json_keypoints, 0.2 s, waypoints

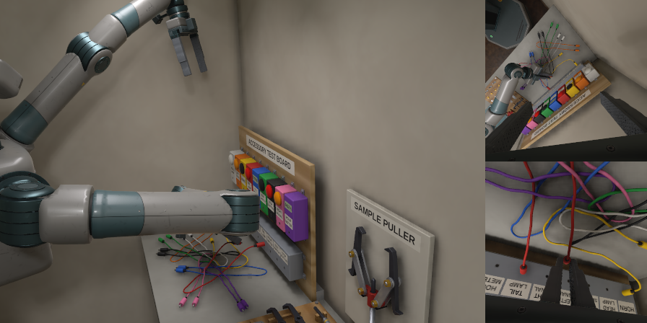R 679 -93 937, 68 -8 -72, 12 99 0, 13. L 698 88 1485, 13 -19 -97, 82 57 0, 128. Base. Camera -49 -1100 1572, 59 76 -28, 78 -62 -6
{"right": {"points": [596.9, -82.7, 1024.2, 677.1, -109.1, 937.4, 681.0, -76.7, 937.2]}, "left": {"points": [682.2, 111.2, 1601.9, 758.5, 130.9, 1485.1, 637.3, 46.1, 1485.2]}, "base": [0.0, 0.0, 0.000]}

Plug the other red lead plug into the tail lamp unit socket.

{"right": {"points": [596.8, -82.9, 1024.3, 677.7, -102.9, 937.4, 680.1, -83.1, 937.4]}, "left": {"points": [681.7, 110.7, 1602.2, 758.0, 130.7, 1485.4, 637.3, 45.1, 1485.6]}, "base": [-0.2, 0.0, 0.001]}
